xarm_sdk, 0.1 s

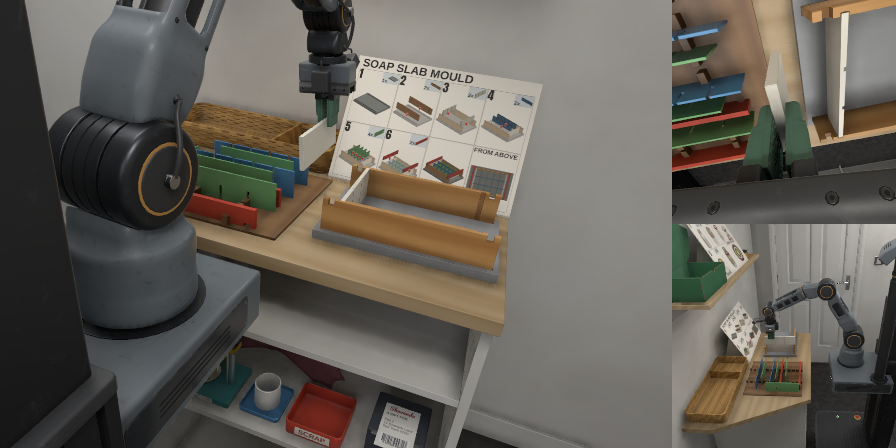R 536 -60 181, 2 -10 -100, 3 -99 10, 7. Base. Camera -315 -343 415, 86 24 -46, 32 -94 11
arm.set_servo_cartesian([536.5, -60.5, 180.9, 174.3, -0.7, 1.6])
arm.set_gripper_position(66)
base.move(0.0, 0.0, 0.0)

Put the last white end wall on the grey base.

arm.set_servo_cartesian([539.7, -122.2, 181.0, 172.9, -1.0, 1.3])
arm.set_gripper_position(0)
base.move(-0.1, 0.0, 0.0)
